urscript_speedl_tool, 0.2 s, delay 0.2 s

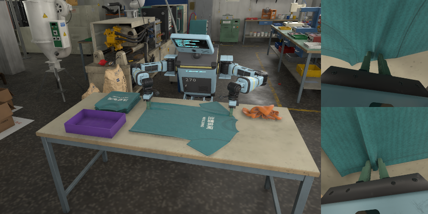R -116 774 1644, 0 100 0, -26 0 -96, 21. L 491 774 1484, -1 100 -1, 28 1 96, 20. Base. Camera 788, -1 43 90, 100 3 0

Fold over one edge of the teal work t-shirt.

speedl(in_tool([0.002, 0.001, 0.000, 0.00, 0.00, 0.00]), a=5) # right
rq_move(221) # right
speedl(in_tool([0.000, 0.000, 0.002, 0.00, -0.02, -0.02]), a=5) # left
rq_move(220) # left
set_base([0.000, 0.000, 0.00])
